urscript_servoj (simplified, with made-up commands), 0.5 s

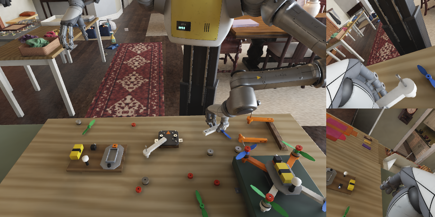R joints 34 146 -83 141 -7 1 112, 329 -483 1250, 0 0 -100, 100 0 0, 104, tips 9 -10 133, 25 112 135, 7 113 135, -11 113 131. L joints 39 61 -68 128 91 -62 -67, 363 180 960, 0 -1 -100, 63 78 -1, 14, tips 16 -35 134, 25 -65 135, 6 -65 135, -11 -47 60. Torso joints 918. Base. Camera 1029 220 1532, -74 -31 -59, -37 93 -3
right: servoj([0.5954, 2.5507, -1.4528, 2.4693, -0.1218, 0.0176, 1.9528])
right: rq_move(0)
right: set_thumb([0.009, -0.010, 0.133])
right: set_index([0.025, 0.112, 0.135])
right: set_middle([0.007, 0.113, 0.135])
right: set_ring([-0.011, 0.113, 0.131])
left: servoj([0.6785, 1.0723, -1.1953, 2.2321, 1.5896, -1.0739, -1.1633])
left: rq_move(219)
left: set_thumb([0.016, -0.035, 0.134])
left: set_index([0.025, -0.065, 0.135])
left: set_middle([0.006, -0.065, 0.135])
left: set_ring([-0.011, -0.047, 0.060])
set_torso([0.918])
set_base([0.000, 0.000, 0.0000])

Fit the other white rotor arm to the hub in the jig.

right: servoj([0.6005, 2.5524, -1.4586, 2.4696, -0.1229, 0.0203, 1.9513])
left: servoj([0.9360, 0.6681, -1.3396, 1.9455, 1.6936, -1.4883, -1.6674])
left: rq_move(255)
left: set_thumb([0.014, -0.055, 0.127])
left: set_index([0.024, -0.055, 0.131])
left: set_middle([0.006, -0.056, 0.130])
left: set_ring([-0.011, -0.046, 0.061])
set_base([0.000, 0.000, 0.0002])
